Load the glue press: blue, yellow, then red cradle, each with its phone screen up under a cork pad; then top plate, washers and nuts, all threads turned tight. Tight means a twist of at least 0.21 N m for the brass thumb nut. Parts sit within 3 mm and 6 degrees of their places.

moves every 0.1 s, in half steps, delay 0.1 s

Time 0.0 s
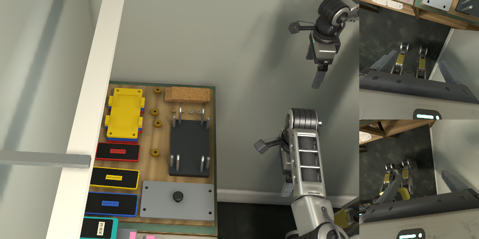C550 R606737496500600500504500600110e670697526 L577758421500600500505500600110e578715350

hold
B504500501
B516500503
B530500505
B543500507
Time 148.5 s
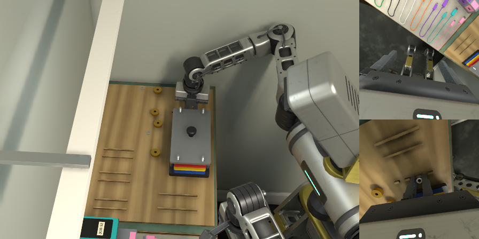C550 R522816522500600500599500488016e590741537 L540758369500600500469500595110e572718306

R499506494
R500508498
hold
R500502500500500500505
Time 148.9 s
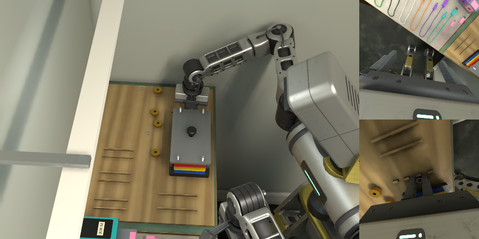C550 R522817521500600500599500488016e589741537 L540758369500600500469500595110e572718306

hold
hold
R500500500
hold
R500502500
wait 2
R500502500500500500480
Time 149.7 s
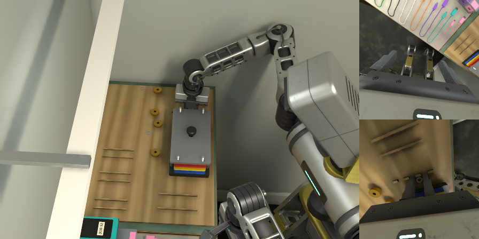C550 R522817521500600500599500488021e589741537 L540758369500600500469500595110e572718306

hold
hold
hold
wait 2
R500492500
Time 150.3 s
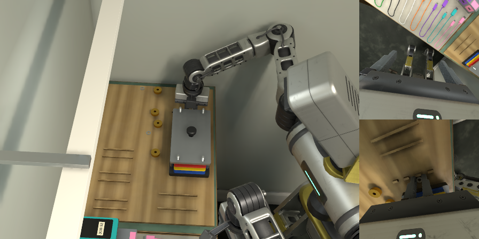C550 R522817521500600500599500488015e589741537 L540758369500600500469500595110e572718306

R500484500e506504501
R500480500e506506501
R500478500500502500500e506504499
R500472500500506500500e504502499
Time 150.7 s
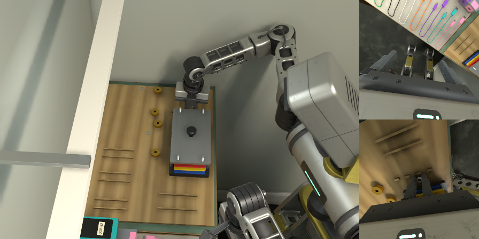C550 R522813521500600500599500488015e591742537 L540758369500600500469500595110e572718306

R500462498500510500500e502500500
R495446495500514500500e500502500
R490430490500518500500e494502501
R480424479500522500500e476502500
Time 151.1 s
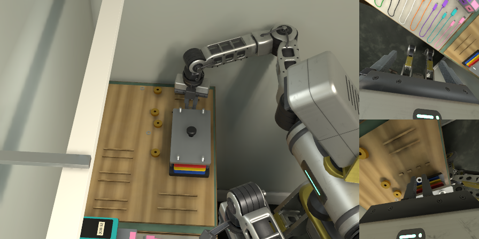C550 R521803520500600500598500479015e592742537 L540758369500600500469500595110e572718306

R472428469500524498500
R467446463500520498500
R469464465500516500500
R477482476500510500500
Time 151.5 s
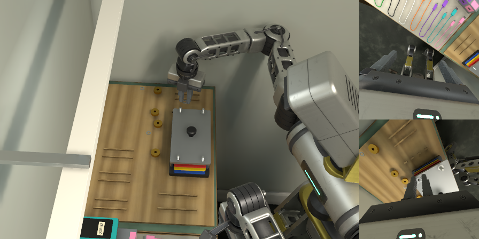C550 R515789513500600500593500464015e584742537 L540758369500600500469500595110e572718306

R485494486500506500500
R493500493
hold
hold
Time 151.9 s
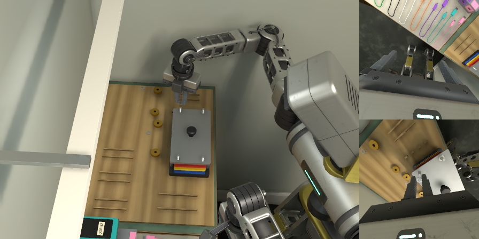C550 R512788510500600500591500460015e579741536 L540758369500600500469500595110e572718306

hold
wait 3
R500510502
R503518504
R502524502
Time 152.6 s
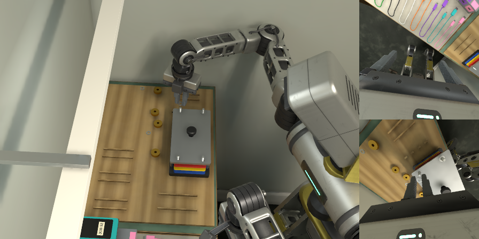C550 R513789511500600500592500460015e579741537 L540758369500600500469500595110e572718306

R502524502
R500520500
R498514500
R498514500
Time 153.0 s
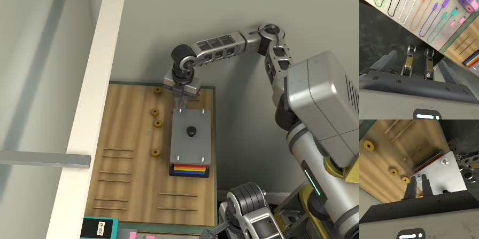C550 R513794511500600500592500460015e580741537 L540758369500600500469500595110e572718306

R500518500
R502520500
R500518500500500500511
R500510500
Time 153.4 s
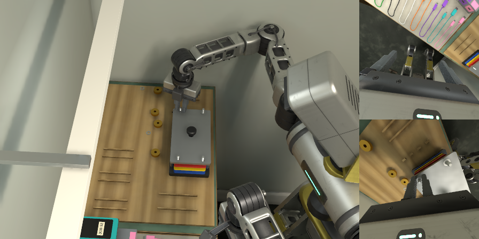C550 R513798511500600500592500460015e580741537 L540758369500600500469500595110e572718306

hold
hold
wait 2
R500490500
R500478500
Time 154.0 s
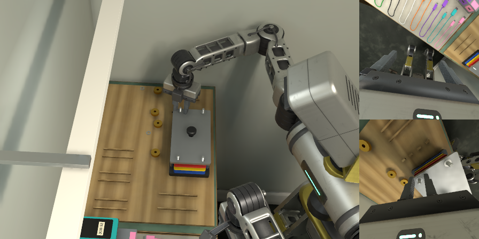C550 R513798511500600500592500460026e580741537 L540758369500600500469500595110e572718306

R500472500
R498470502
R494476509500498500500
R485484519502494500500
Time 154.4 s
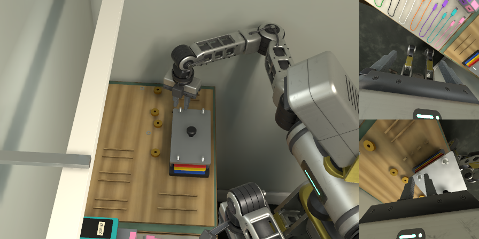C550 R513793511500600500592500460026e580741537 L540758369500600500469500595110e572718306

R470498538504490499500
R453510557506486499500
R443522569508484497500
R439530576509482496500
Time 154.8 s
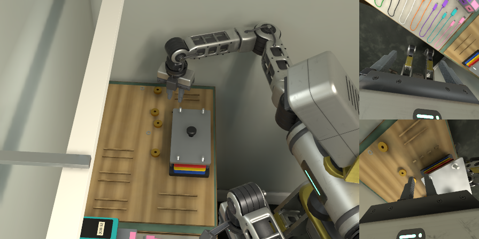C550 R506792519501600503594500467026e576740536 L540758369500600500469500595110e572718306

R435534581510480498500
R436536583510480498500
R437538580510480500500
R439540578510480500500
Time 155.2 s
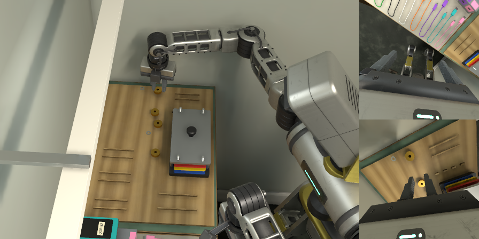C550 R492799537503600509598499480026e563741533 L540758369500600500469500595110e572718306

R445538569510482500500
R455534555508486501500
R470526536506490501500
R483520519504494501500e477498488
